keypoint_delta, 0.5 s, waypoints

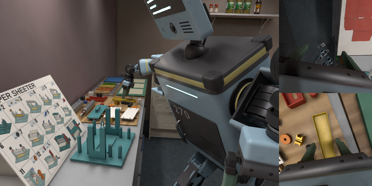R -92 421 1393, -20 98 6, 29 0 96, 66. L 191 232 208, 0 100 0, -95 1 32, 110. Base. Camera 471, 1 27 96, 100 -3 0

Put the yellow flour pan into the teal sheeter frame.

R496521501501500500501500500 L500500499
